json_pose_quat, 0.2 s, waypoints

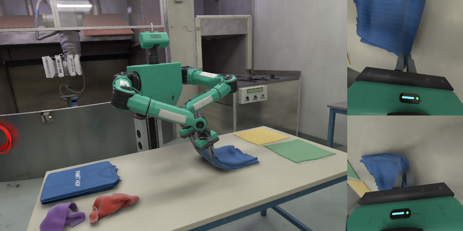R 648 -59 889, 7 34 -94, -23 -91 -35, 8. L 458 -10 890, 16 31 -94, -24 -91 -34, 8. Base. Camera 1447 -840 1383, -80 55 -23, 58 81 -7
{"right": {"position": [0.648, -0.059, 0.889], "rotation": [0.176, -0.977, 0.123, -0.015], "gripper": 0.008}, "left": {"position": [0.458, -0.010, 0.890], "rotation": [0.169, -0.975, 0.133, -0.060], "gripper": 0.008}, "base": [0.000, 0.000, 0.000]}

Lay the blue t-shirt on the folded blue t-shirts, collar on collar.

{"right": {"position": [0.649, -0.056, 0.920], "rotation": [0.163, -0.979, 0.123, -0.013], "gripper": 0.005}, "left": {"position": [0.459, -0.008, 0.921], "rotation": [0.156, -0.977, 0.133, -0.058], "gripper": 0.006}}
